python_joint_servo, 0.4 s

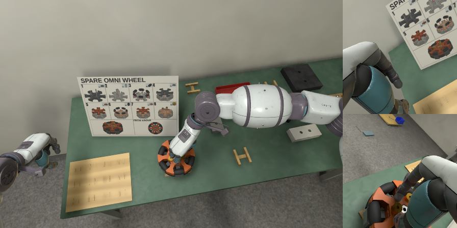R joints 125 37 -93 103 119 -59 -51, 652 30 886, 0 4 -100, -31 95 4, 10, tips 15 36 153, 30 79 155, 9 55 88. L joints 150 73 -110 97 91 -56 12, 781 469 990, 0 0 -100, -97 24 0, 14, tips 21 -34 153, 23 -82 155, 8 -54 93. Torso joints 316. Base. Camera 397 148 1687, 48 -16 -86, -36 -93 -3
right.servo_j([2.189, 0.642, -1.629, 1.795, 2.080, -1.036, -0.892])
right.gripper.move(0.010)
right.move_thumb(0.015, 0.036, 0.153)
right.move_index(0.030, 0.079, 0.155)
right.move_middle(0.009, 0.055, 0.088)
left.servo_j([2.611, 1.274, -1.923, 1.699, 1.586, -0.984, 0.201])
left.gripper.move(0.014)
left.move_thumb(0.021, -0.034, 0.153)
left.move_index(0.023, -0.082, 0.155)
left.move_middle(0.008, -0.054, 0.093)
torso.move(0.316)
base.move(0.000, 0.000, 0.000)

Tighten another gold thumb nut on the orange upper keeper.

right.gripper.move(0.000)
right.move_thumb(0.010, 0.050, 0.152)
right.move_index(0.036, 0.065, 0.153)
right.move_middle(0.009, 0.055, 0.087)
left.move_index(0.023, -0.082, 0.154)
